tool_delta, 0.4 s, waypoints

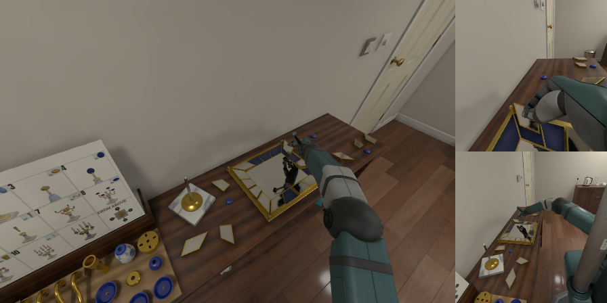R 322 642 680, -43 68 60, 84 5 55, 0, tips 15 40 124, 17 50 125, 6 43 72. Base. Head 57 46. Camera 1514, 0 72 70, 100 0 0

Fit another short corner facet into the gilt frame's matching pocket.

R489503499497506499524t500471501i499528501m499500502 B500500500 E500500
